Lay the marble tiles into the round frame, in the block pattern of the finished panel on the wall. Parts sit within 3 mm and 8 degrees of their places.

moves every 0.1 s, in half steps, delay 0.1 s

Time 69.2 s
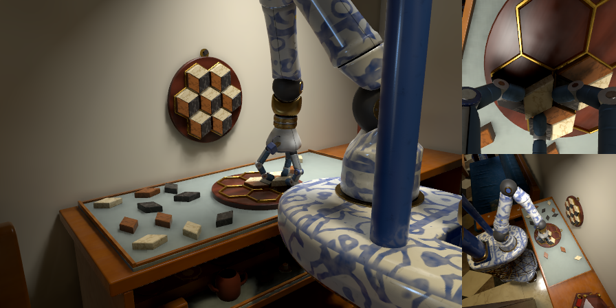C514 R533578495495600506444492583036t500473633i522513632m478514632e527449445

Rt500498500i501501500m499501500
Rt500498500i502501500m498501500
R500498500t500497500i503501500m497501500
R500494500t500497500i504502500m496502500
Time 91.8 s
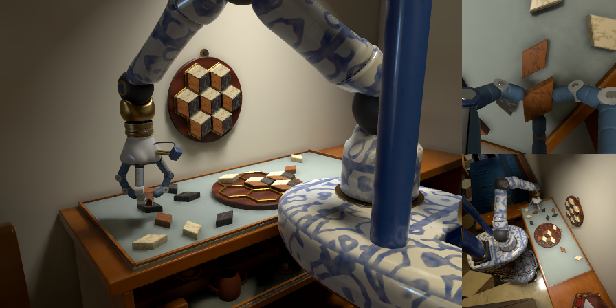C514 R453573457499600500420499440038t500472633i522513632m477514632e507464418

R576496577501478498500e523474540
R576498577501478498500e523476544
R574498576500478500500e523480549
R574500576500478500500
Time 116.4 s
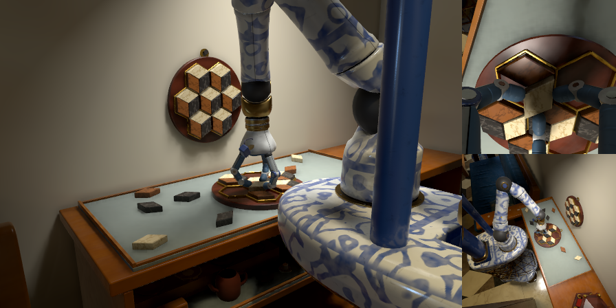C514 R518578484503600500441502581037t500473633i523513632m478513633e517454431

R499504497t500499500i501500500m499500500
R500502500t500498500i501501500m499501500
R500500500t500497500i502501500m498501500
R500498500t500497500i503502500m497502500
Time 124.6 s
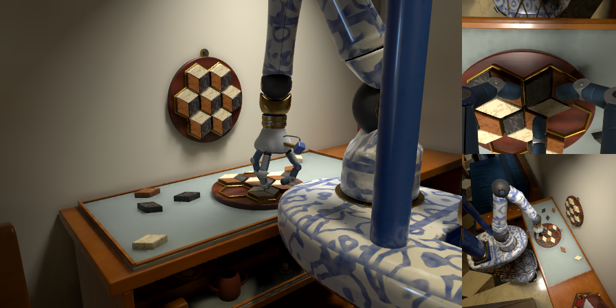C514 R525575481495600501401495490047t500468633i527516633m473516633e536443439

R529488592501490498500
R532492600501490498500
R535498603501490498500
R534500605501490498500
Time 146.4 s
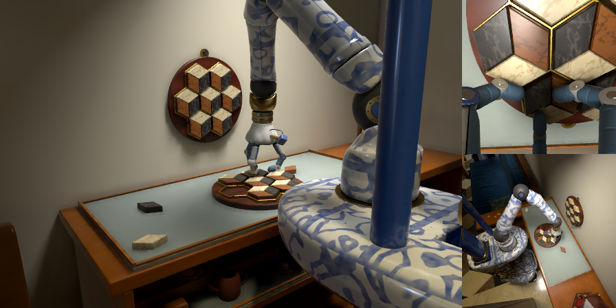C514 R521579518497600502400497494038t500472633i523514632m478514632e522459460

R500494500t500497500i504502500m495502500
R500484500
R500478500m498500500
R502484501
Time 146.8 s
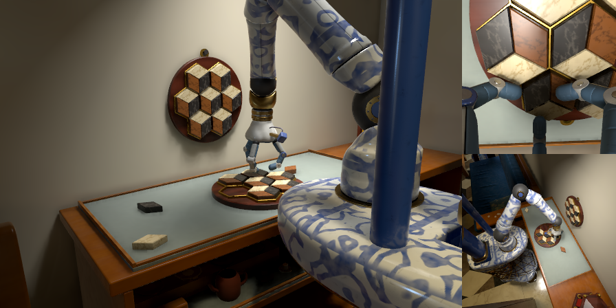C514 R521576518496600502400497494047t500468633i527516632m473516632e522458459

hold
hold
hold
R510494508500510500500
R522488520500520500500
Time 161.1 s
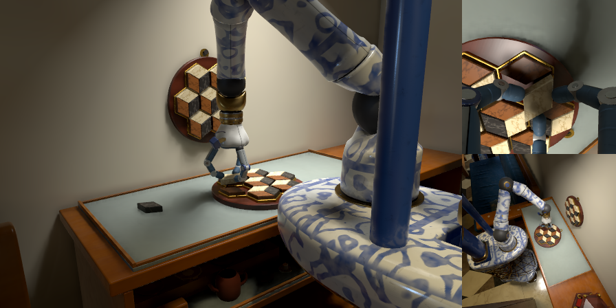C514 R500574492496600501445497583037t500473633i522513632m478514632e510460430

R498516499
R500514500500500500500
R499510497
R498506495
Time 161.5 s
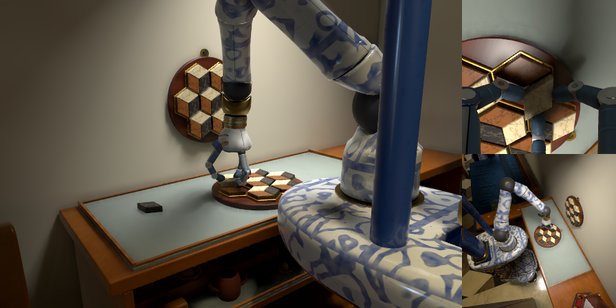C514 R500577493492600501446495584037t500472633i522513632m477513633e510460432

R498504495t500502499i499498500m501498499
Rt500501500i499500500m501500500
R501502498t500499500i501500500m499501500
Rt500498500i502501500m498501500
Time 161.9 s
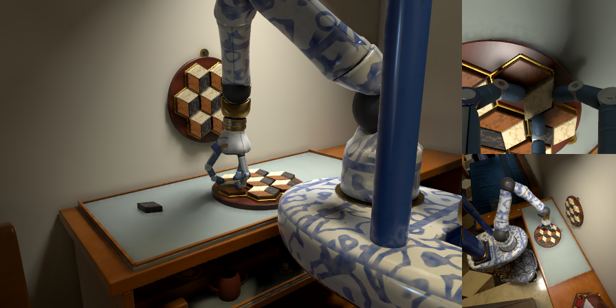C514 R500578492492600501446495584037t500472633i522514633m476513633e510460432

R500500500t500497500m497501500
R500496500t500496500i503502500m497501500
R500490500i503502499
R500482500i503501500m498501500
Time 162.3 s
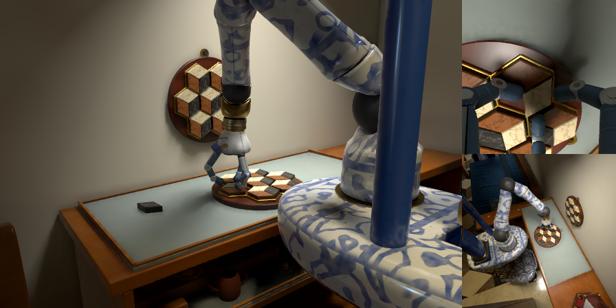C514 R500578492492600501446495584042t500470633i524515633m474514633e510460432

R500482500m499501499
R500490500
hold
hold
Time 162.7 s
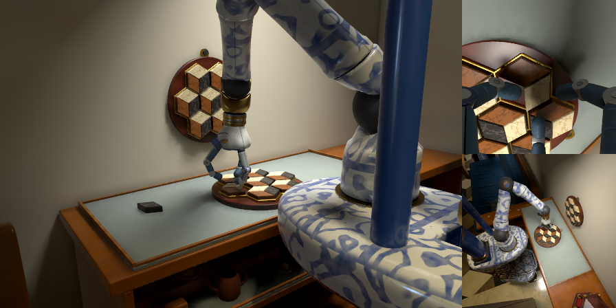C514 R500575492492600501446495584047t500468633i527516633m472515633e512459431

R480492492501512498500
R455486479499524497500
R426486465499534497500e474528444
R407490457499542497500e467540434
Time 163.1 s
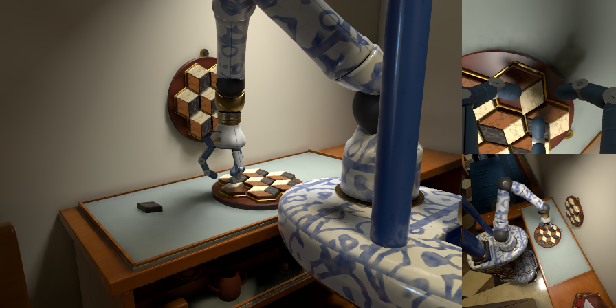C514 R495574490493600502453496588047t500468633i527515633m472515632e510460427

R398494453497546497500e465548438
R398498453497548497500
R398502453497548497500
R401502452497546497500
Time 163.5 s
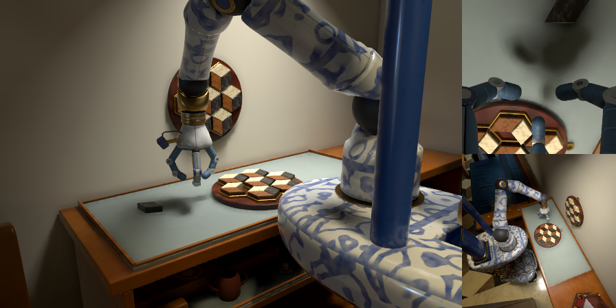C514 R474572481497600502485498599047t500468633i527515633m472515632e503470414

R410510456496546498500e473554476
R423518466498542499500e474552485
R443520476497534501500e480540496
R463518485497524501500
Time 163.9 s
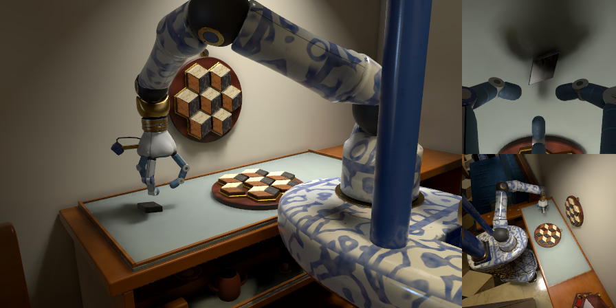C514 R455574472500600501518499598047t500468633i527515633m472515632e497482408

R482512492497514501500
hold
hold
hold
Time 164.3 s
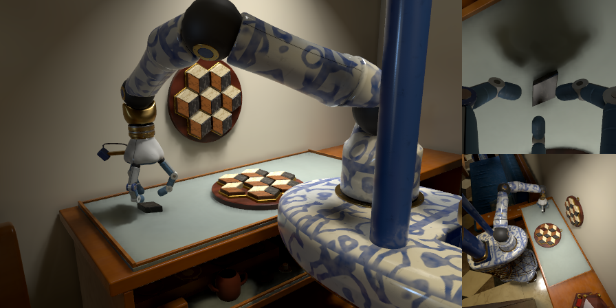C514 R449577470501600500530500595047t500468633i527515633m472515632e495486409

R501514507502504501500
R501528513502508501500
R502532512500506500500
R500528504
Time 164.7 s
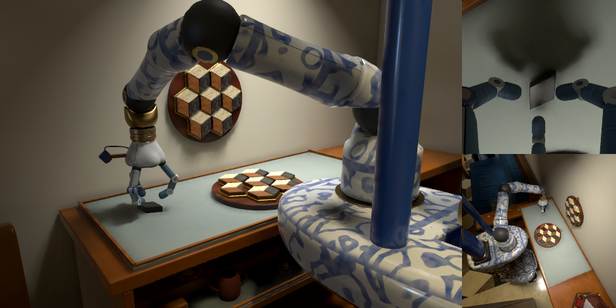C514 R450580471500600500533500595047t500468633i527515633m472515632e494487410

R500518500
R500510500t500502500i498499500m503499500
R502504501t500505500i496497500m504498500
Rm504498500
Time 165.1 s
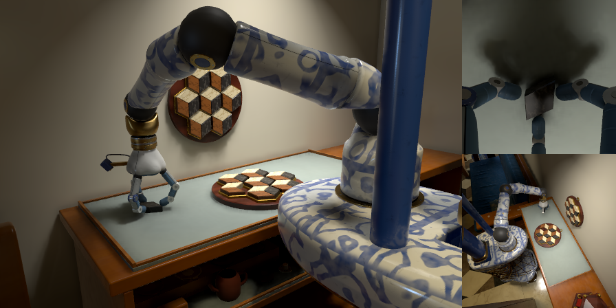C514 R450584472500600500533500594046t500468633i527515633m473515632e493489411

R500500500t500503500i496497500m504498500
Ri499500500m504498500
Rt500502499i498499499m502499499
Rt500505498i495497497m504498498
Rt500504498i496497498m503498498
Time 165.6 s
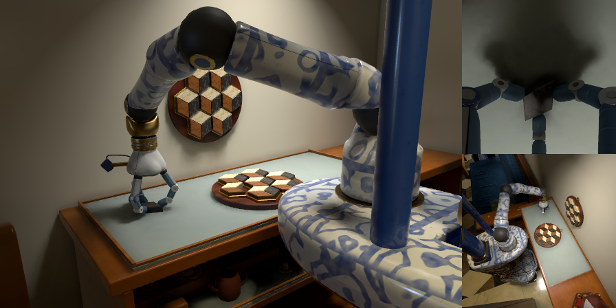C514 R450584472500600500533500594038t500472633i523514633m477513633e493489411

Rt500503499i497498499m502498499
R500492500
R502484501
R506470502
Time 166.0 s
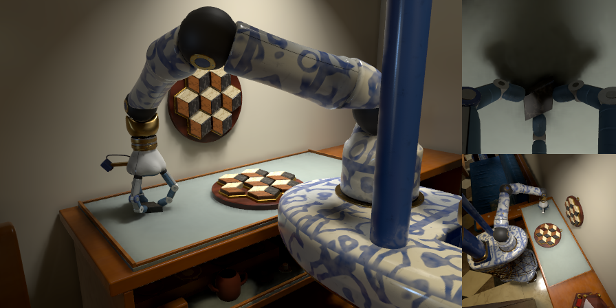C514 R450584472500600500533500594037t500473633i523514633m477514633e493489411

R512458503500504500500e510480491
R527454507500516500500i498497498m502498498
R547458513500528500500t500503499i497497498m502497498
R569472522500540500500m503497498
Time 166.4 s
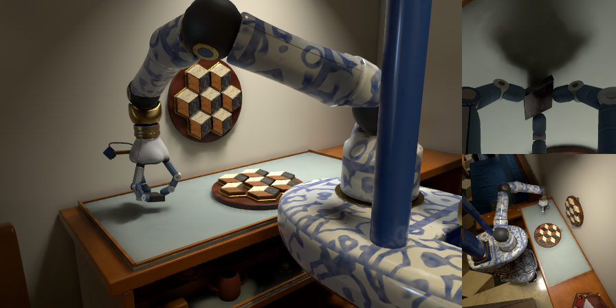C514 R453576472500600500538500592037t500473633i522513633m477514632e495485409

R584484526500546500500t500504498i497497498e515476491
R592494528501550498500e511484494
R594498528501550498500e509486499
R594498528501550498500e507488505
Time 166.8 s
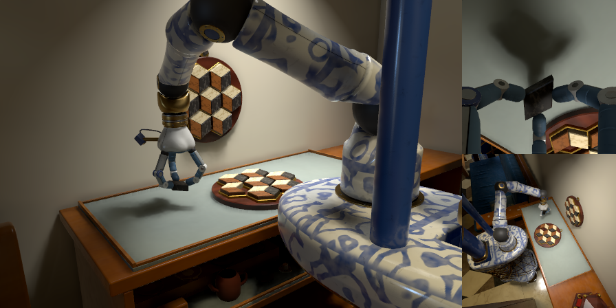C514 R470572477499600500566500575037t500473633i522513633m477514632e499479407

R596498529501550498500e504488510
R596500529501550498500e500492515
R594500528498550499500e497496518
R584502526499548497500e495500522
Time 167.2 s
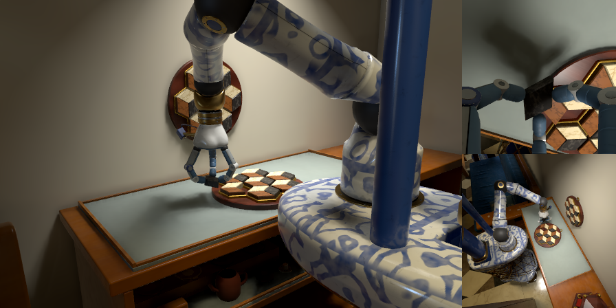C514 R491572483499600500589501546037t500473633i522513633m477514632e500475409

R571506521501544498500e494502524
R554510516501536498500e493506521
R537510511501526498500e494508515
R517504507e495506507
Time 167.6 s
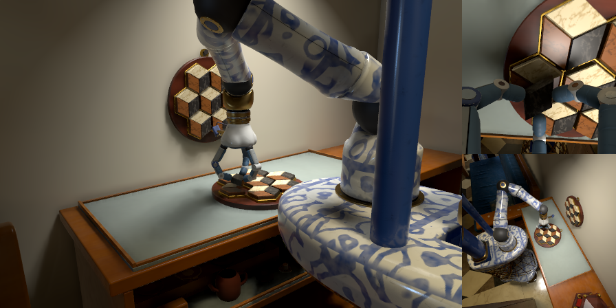C514 R506574487499600500599501514037t500473633i522513633m477514632e499475415

R506500502501504498500
hold
hold
R503500499500500496500
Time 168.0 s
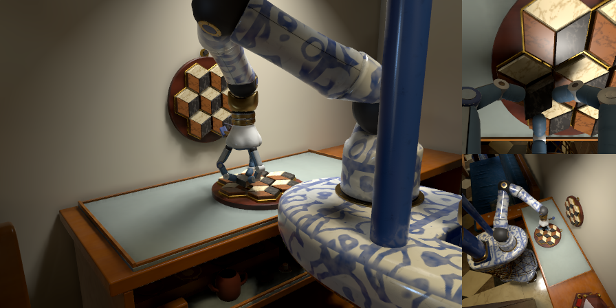C514 R509574488500600500600500508037t500473633i522513633m477514632e498476415

R504500500501502492500
R503504499501502492500
R500510500
R500514500
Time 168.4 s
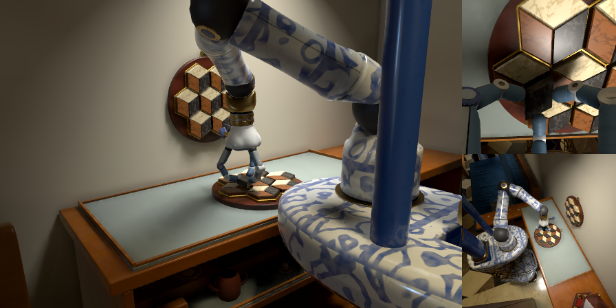C514 R509575488505600500600495507037t500473633i522513633m477514632e497478414

R500512500i497496498m502496499
R496510500499500502500
R493508501t500503499i498497498m501497499
R496506500t500501499i499499499m501499499
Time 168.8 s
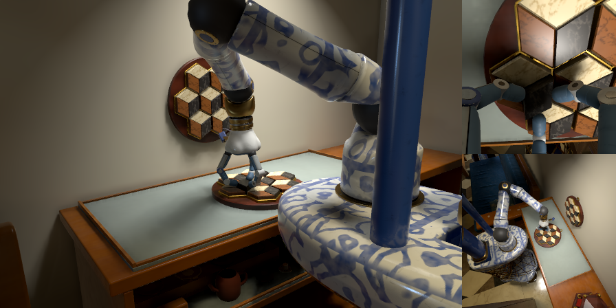C514 R509578488505600500600495507037t500473633i522513633m477513633e496479415

R498504499t500499500i501500500m500501500
Ri501501500m499501500
Rt500498500i502501500m498501500
R500498500t500496500i504502500m496502500
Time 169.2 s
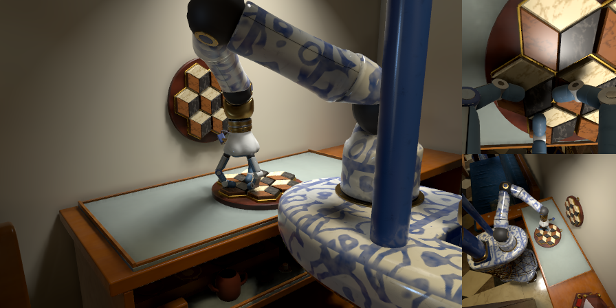C514 R508579488505600500600495508038t500472632i523513633m477514633e496480415

R500494500i504502500
R500486500m497501500
R502480501
R502484501
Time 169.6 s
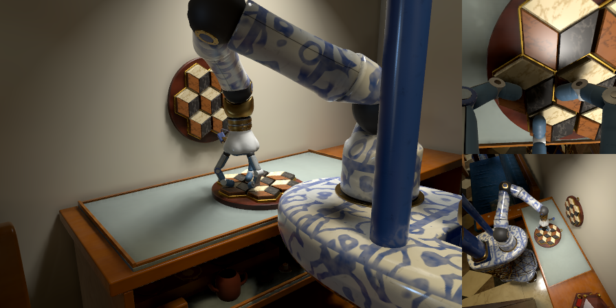C514 R508577488504600500600496508046t500468632i527516633m474516633e497479415

hold
hold
hold
R505486504500512500500t500496504i505503506m495503506
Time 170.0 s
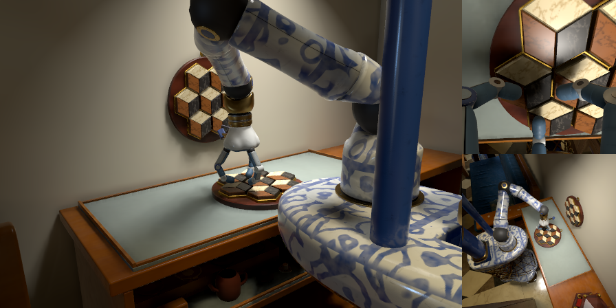C514 R508575488504600500600496507047t500468632i527516633m473516633e497478415

R513472510500526500500t500491511i509505512m491505512
R528460520501538503500t500484513i514508513m486508513e502496512
R539454531501546503500
R547450539499550502500
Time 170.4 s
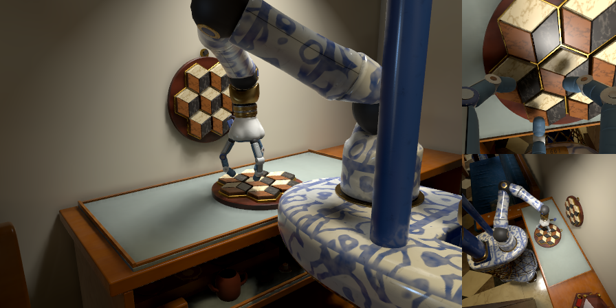C514 R513569491503600500599497486073t500456644i539522645m461522645e498477416

R550452540499548502500
R554454542501544503500
R554456542502542501500
R548462540502538501500e502500542
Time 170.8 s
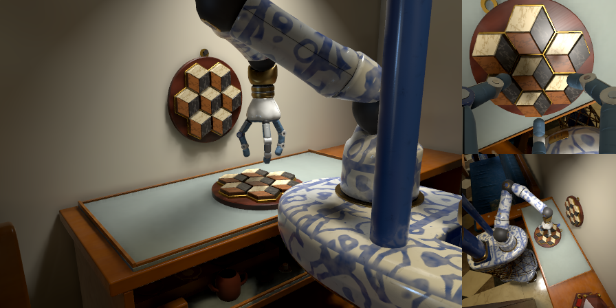C514 R523559500500600499588499453081t500452646i542524647m458524647e499474424

R542468535502530501500
R533478525500522500500
R523484518500514500500
R511492509501508498500
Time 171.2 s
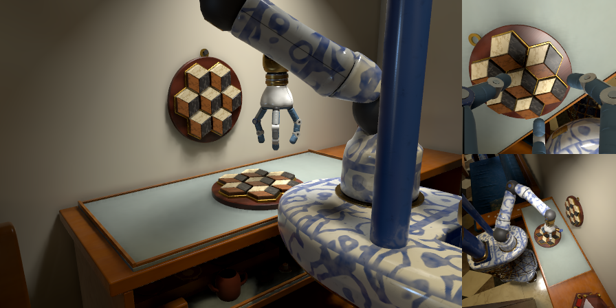C514 R532553506500600499576500435081t500452646i542525647m458524647e500473433

hold
R498500499500500500500
hold
R500500500
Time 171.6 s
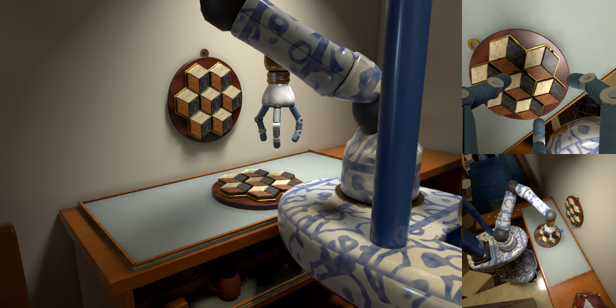C514 R532552507500600500575500434081t500452646i542524647m458524647e500473434

hold
hold
hold
hold
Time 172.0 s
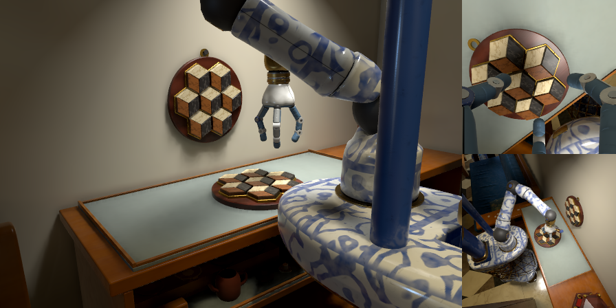C514 R532552507500600500575500434081t500452646i542525647m458524647e500473434

hold
hold
hold
hold
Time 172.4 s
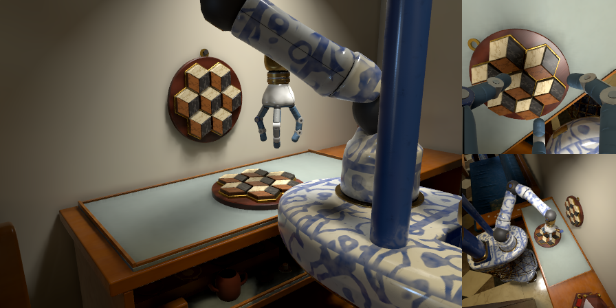C514 R532552507500600500575500434081t500452646i542525647m458524647e500473434

done
